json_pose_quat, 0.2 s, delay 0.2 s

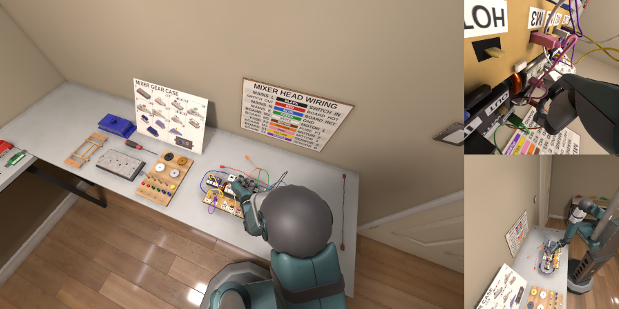R 62 565 125, 56 73 -39, -82 57 -10, 0, tips 18 39 107, 19 50 108, 7 45 62. Base. Head 82 58. Camera -51 239 856, 7 52 -85, 99 -14 0
{"arm": {"position": [0.062, 0.565, 0.125], "rotation": [0.507, -0.409, 0.726, 0.220], "gripper": 0.000, "thumb": [0.018, 0.039, 0.107], "index": [0.019, 0.050, 0.108], "middle": [0.007, 0.045, 0.062]}, "base": [0.000, 0.000, 0.000], "head": [1.432, 1.014]}

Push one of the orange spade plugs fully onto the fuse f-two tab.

{"arm": {"position": [0.061, 0.566, 0.117], "rotation": [0.506, -0.411, 0.727, 0.217], "thumb": [0.022, 0.066, 0.085], "index": [0.026, 0.027, 0.086], "middle": [0.007, 0.045, 0.063]}}
